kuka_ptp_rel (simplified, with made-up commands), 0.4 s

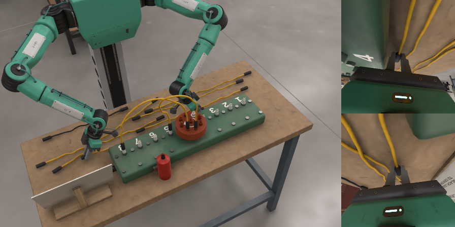R joints 90 39 -122 94 70 -81 -27, 595 -343 28, 2 -47 -88, 100 -1 3, 16. L joints 91 25 -124 91 79 -83 -19, 590 239 29, -1 49 -87, -100 -3 -1, 16. Torso joints 727. Base. Camera 1676 -382 1320, -63 27 -72, 44 89 -5

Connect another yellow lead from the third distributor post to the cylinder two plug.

R: PTP_REL {A1 6.01, A2 5.39, A3 5.51, A4 7.94, A5 4.76, A6 1.91, A7 7.78}
R: GRIP(0.0)
L: PTP_REL {A1 5.90, A2 11.58, A3 3.75, A4 9.17, A5 0.01, A6 5.13, A7 5.53}
L: GRIP(0.0)
SET_torso({t1 -2.3})
